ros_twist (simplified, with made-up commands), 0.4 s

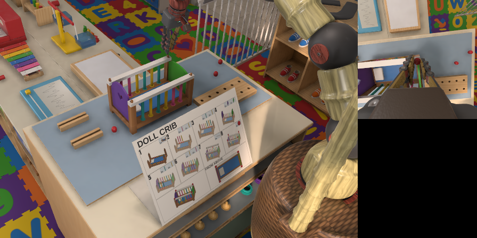R 823 50 223, 23 1 -97, 3 -100 0, 19. Base. Camera -225 736 1037, 58 -42 -70, -55 -84 5

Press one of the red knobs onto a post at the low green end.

twist: {linear: {x: 0.001, y: 0.001, z: -0.051}, angular: {x: 0.00, y: 0.00, z: 0.00}}
gripper: {position: 0.000}
cmd_vel: {linear: {x: 0.000, y: 0.000}, angular: {z: 0.000}}
